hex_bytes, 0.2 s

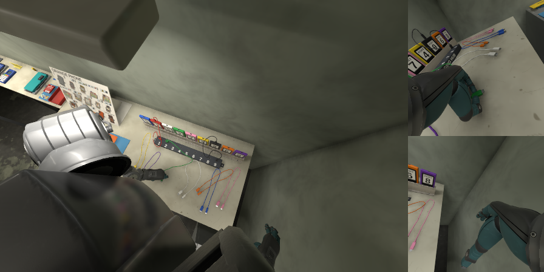R 231 714 -212, -1 100 -1, 80 1 60, 96, tips 15 -12 123, 21 106 124, 4 106 125, -13 107 122. L -272 976 35, 5 100 -8, -99 4 -17, 1, tips 17 -34 105, 18 -58 108, 6 -44 69, -10 -40 61. Base. Camera 971, 0 95 31, 100 0 0

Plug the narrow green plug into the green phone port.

8008008008008008000008008008008008008008008008008008008008037F67938037F37FEFF080C79E7C781A8577BE8017FF7DD8007F97F0800800800
